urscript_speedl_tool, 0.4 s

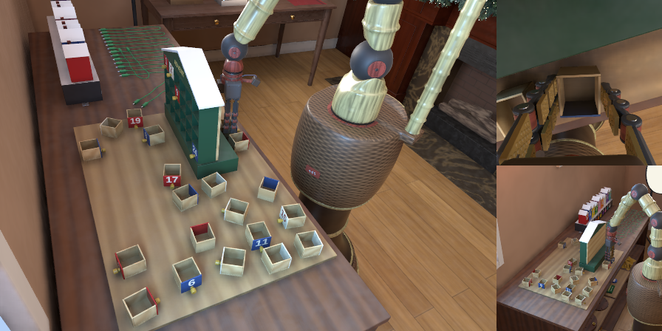R 7 722 1060, 0 100 0, -19 0 98, 49. Camera 778, 7 65 76, 99 -11 0

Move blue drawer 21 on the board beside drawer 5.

speedl(in_tool([-0.005, -0.017, -0.112, 0.00, -0.01, 0.07]), a=5)
rq_move(167)
